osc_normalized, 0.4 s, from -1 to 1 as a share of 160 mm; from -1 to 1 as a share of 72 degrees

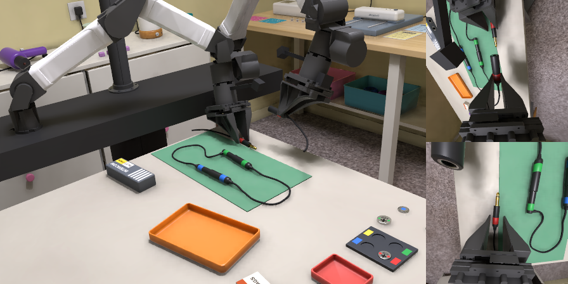R 326 144 777, 31 -10 -95, -2 -99 10, 27. L 430 188 866, -7 -44 -89, 7 89 -45, 15. Camera 1154 -473 1259, -76 49 -43, 57 82 -8

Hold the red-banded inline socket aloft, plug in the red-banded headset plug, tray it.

[0.003, 0.004, -0.016, -0.003, -0.007, -0.003, 0.94, 0.000, 0.000, 0.000, 0.000, 0.000, 0.000, 0.88]
